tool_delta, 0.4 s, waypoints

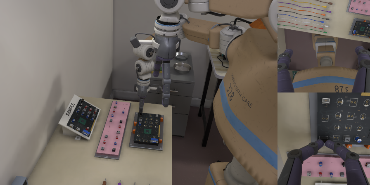R 58 791 1088, 0 100 0, -10 0 -99, 2, tips 0 -8 146, 0 10 146. L 80 378 630, 0 100 0, -11 0 99, 126, tips 0 75 146, 0 -74 147. Base. Camera 848, 3 54 84, 100 -6 0

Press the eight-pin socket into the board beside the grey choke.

R500501514500500500498t500505499i500493499 L499499500500500500500
